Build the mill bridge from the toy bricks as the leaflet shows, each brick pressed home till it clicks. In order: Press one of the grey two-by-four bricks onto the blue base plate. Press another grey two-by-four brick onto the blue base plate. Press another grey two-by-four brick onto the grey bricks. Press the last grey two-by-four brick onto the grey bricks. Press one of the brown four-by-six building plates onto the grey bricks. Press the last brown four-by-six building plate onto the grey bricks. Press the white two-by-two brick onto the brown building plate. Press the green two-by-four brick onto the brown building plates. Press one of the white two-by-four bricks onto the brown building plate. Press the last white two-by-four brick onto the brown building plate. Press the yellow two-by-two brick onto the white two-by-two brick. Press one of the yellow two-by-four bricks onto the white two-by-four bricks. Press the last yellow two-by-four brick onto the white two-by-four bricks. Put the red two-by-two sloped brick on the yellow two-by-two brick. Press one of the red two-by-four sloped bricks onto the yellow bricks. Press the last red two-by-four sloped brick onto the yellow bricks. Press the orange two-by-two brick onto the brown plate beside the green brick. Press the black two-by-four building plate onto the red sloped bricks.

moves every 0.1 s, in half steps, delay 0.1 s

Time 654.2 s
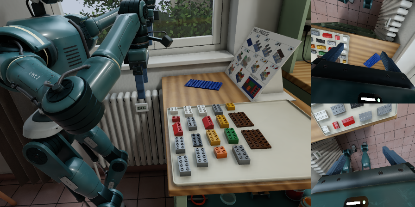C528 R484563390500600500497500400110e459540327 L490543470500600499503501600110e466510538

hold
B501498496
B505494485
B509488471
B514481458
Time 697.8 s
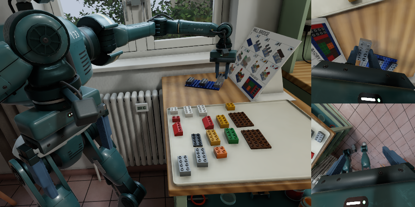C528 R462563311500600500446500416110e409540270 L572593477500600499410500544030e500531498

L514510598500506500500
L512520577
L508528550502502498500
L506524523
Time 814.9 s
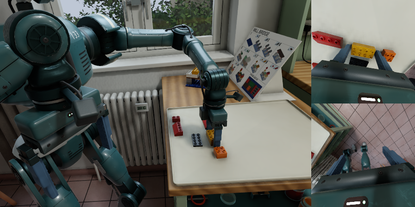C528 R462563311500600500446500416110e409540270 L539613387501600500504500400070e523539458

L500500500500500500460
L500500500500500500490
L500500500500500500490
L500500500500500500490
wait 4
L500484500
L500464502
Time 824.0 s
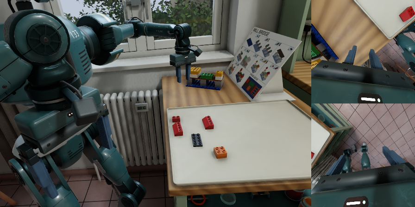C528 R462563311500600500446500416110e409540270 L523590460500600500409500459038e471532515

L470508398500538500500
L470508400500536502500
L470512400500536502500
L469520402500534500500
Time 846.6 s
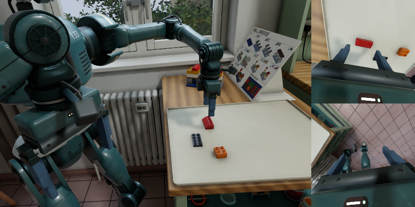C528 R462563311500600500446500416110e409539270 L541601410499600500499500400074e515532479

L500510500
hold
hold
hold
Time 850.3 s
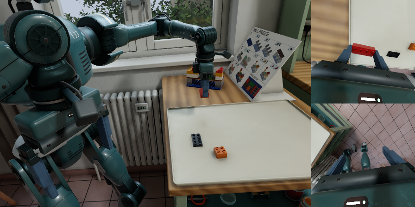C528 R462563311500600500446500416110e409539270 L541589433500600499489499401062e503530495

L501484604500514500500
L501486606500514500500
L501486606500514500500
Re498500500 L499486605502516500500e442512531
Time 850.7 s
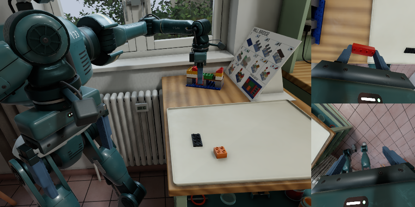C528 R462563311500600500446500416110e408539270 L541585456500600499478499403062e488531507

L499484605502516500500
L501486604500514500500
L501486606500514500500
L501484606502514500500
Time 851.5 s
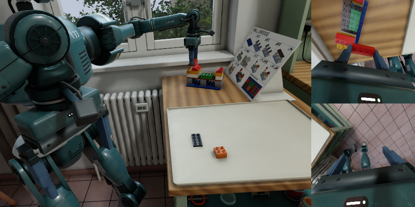C528 R462563311500600500446500416110e408539270 L542579503500600500457500410062e469533515

L502512577502506500500e494500501
L501522553
L500522526
L501518506
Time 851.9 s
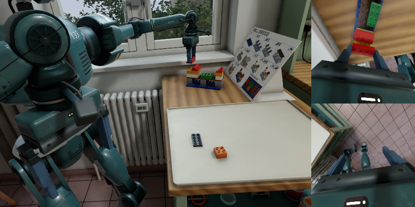C528 R462563311500600500446500416110e409539270 L542582518500600500453500412062e467534516

L500512498
L500508498
L500504500
L500502500
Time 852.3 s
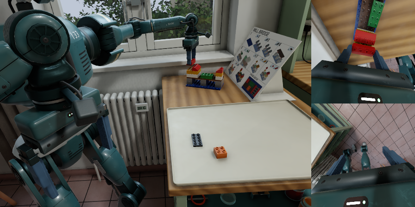C528 R462563311500600500446500416110e409539270 L542584518500600500453500412062e467533516

hold
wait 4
L500504500
L500508500498502500500
L500514500
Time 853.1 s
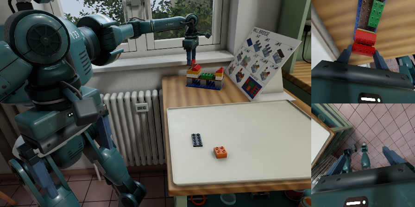C528 R462563311500600500446500416110e409539270 L542585518500600500453500412062e467534516

L500516500500500498500
L500516500
L502514500
L502512500
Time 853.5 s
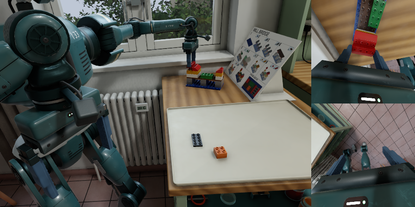C528 R462563311500600500446500416110e409539270 L542588519501600500453500412062e467534516

L500510498
L500510498
L500512500
L500522500
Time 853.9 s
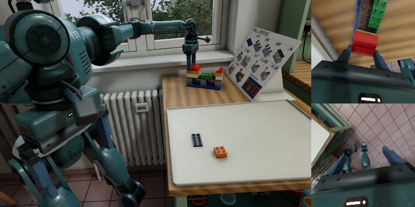C528 R462563311500600500446500416110e409539270 L542591518501600500453500412062e467534516

L500532500
L500538500498500500500
L500536500e498512500
L500538500499500504500
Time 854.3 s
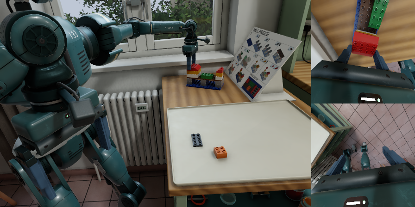C528 R461563310500600501446501416110e409539270 L542592518502600500453501412063e467533516

L500536500501500506500
L500526502
L500514502499500504500
L500512500
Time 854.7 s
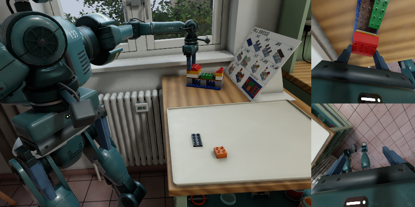C528 R462563310500600500446500416110e408539270 L542592518501600500453501412062e467534516

L500512500
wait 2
L500506500
L500502500498500502510
L500500500498500502509
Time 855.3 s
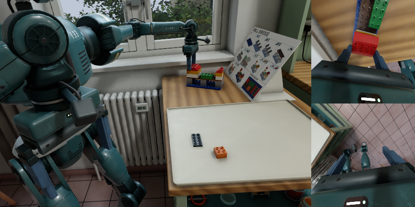C528 R462563311500600500446500416110e408539270 L542592518501600500453501412062e467534516

hold
hold
L500498500
L500484500
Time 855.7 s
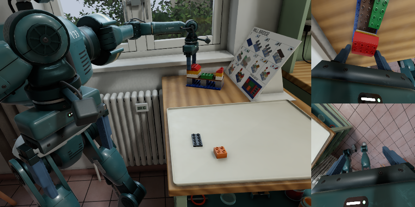C528 R462563311500600500446500416110e408539270 L542592518501600499453500412071e467534516

L498468498
L499462482
L501464460502500500470
L500474427502496500500
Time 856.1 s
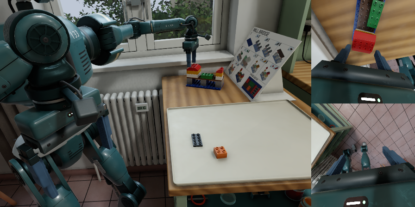C528 R462563311500600500446500416110e409539270 L542586517501600499453500412071e467534516

L500488403500494500500e509504497
L499498394500492500500e519504495
L499504392500488502500e526502492
L500506391498486502500
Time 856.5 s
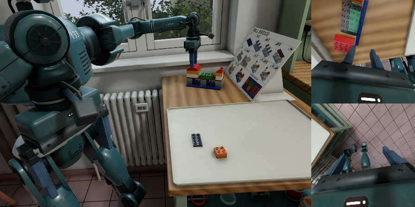C528 R462563311500600500446500416110e409539270 L542582497501600500457501410041e469534515

L502506391498486500500
L499508392500486500500
L499506392500488500500
L500506391498488500500
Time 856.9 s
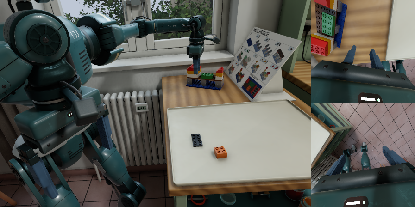C528 R462563311500600500446500416110e408539270 L542584473500600500466501406041e477532512

L500506391498486500500
L499506392500486500500
L499506392500486500500
L501506393500486500500
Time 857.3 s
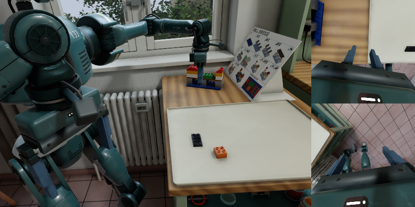C528 R462563311500600500446500416110e408539270 L541585449500600500476500403041e491530505

L501506393500486500500
L501506393498486500500
Re500498500 L499506392498488500500e563490427
L499506392500488500500e560488419
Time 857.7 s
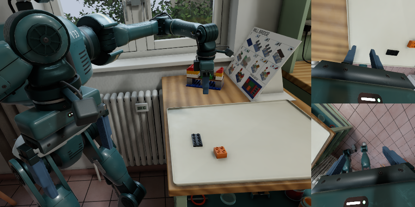C528 R462563311500600500446500416110e408539270 L541587425500600500486500401041e506529492

L502506391500486500500e554494416
L499508392500486500500e547494412
L499506392498488500500e542498406
L502506391498488498500e534500406
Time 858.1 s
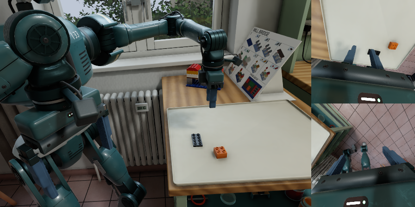C528 R462563311500600500446500416110e409539270 L541589401500600501497501400041e518527472

L499514392500488500500
L498526398500490500500
L501536407498492500500
L500548435
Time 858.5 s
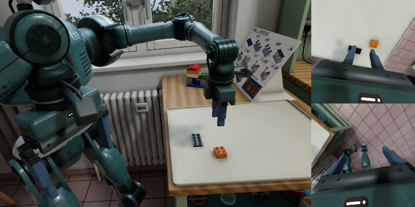C528 R462563311500600500446500416110e409540270 L540592377499600501505501400041e524529450

L500552464498498498500
L502540488
L500524498
L500512500
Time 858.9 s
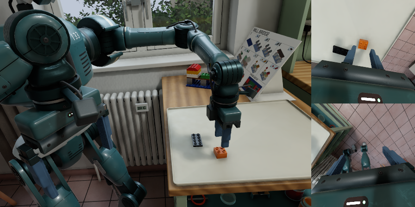C528 R462563311500600500446500416110e409540270 L540602367500600500508500400041e525533440

hold
hold
L502500502
hold
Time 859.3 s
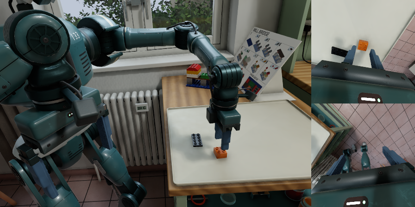C528 R462563311500600500446500416110e409540270 L540604367500600500508500400041e525534440

hold
hold
L498516500
L498530502502500500500
L498538502
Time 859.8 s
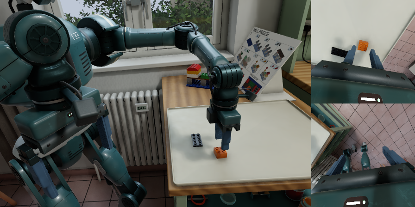C528 R462563311500600500446500416110e409540270 L540605368500600500508500400041e525535440

L500538500
L500530500
L500516500
L500506500
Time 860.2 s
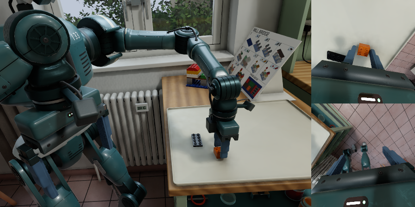C528 R462563311500600500446500416110e409540270 L540613368500600501508501400041e525538439

L500502500
L500502500500502500460
hold
hold
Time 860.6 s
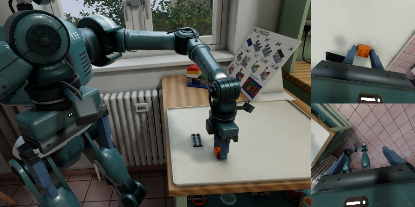C528 R462563311500600500446500416110e409540270 L540614368500600501507501400041e525539439

hold
hold
hold
L500482500
L500462500
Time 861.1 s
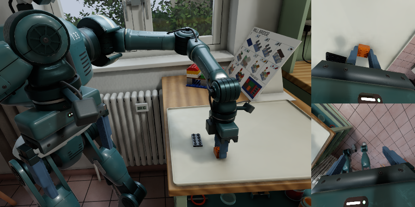C528 R462563311500600500446500416110e409540270 L540614368500600501507501400030e525539439

L501438506500498500500
L501424520500496502500
L507426546500492502500
L511438569500488500500
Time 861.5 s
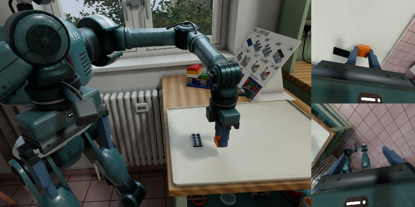C528 R462563311500600500446500416110e409540270 L540601370500600500508500400030e525533442

L514456587500484500500e489474579
L514470598500480502500e481480590
L516480602502478502500
L517486606502476500500
